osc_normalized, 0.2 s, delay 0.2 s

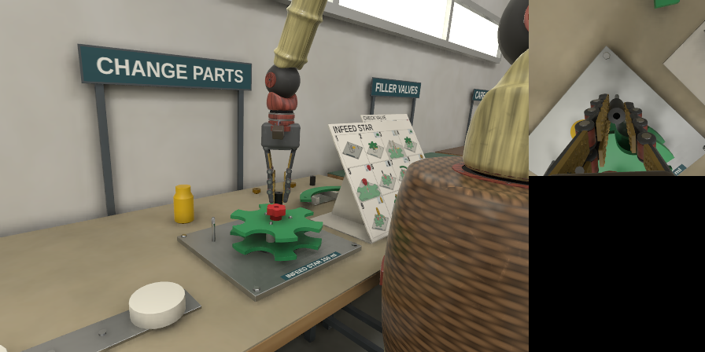R 475 -195 908, 0 0 -100, -94 -35 0, 19. Base. Camera 182 525 1140, 41 -88 -23, -90 -43 2

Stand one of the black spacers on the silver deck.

[-0.003, -0.003, -0.027, 0.000, 0.000, 0.000, 0.83, 0.000, 0.000, 0.000]
